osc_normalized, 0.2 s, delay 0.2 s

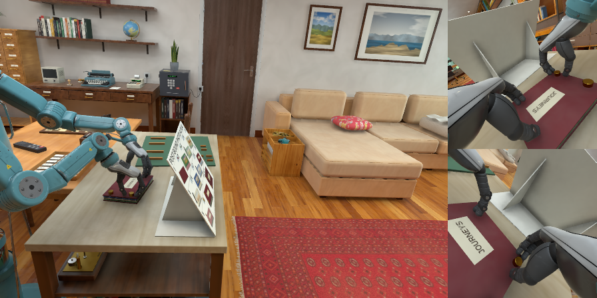R 494 -151 840, 0 0 -100, 90 -43 0, 29, tips 15 23 124, 24 68 125, 6 67 125. L 552 -7 842, -21 -27 -94, -66 74 -7, 58, tips 18 -11 124, 21 -83 125, 5 -85 125. Base. Camera 293 -1109 1388, 49 79 -36, 86 -51 6

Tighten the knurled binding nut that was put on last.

[0.000, 0.002, 0.000, 0.000, -0.004, 0.614, 0.46, 0.003, 0.008, 0.004, 0.000, 0.000, 0.000, 0.000, 0.000, 0.000, 0.000, 0.000, 0.000, 0.000, 0.000, 0.000, -0.22, 0.000, 0.000, 0.000, 0.000, 0.000, 0.000, 0.000, 0.000, 0.000, 0.000, 0.000, 0.000]
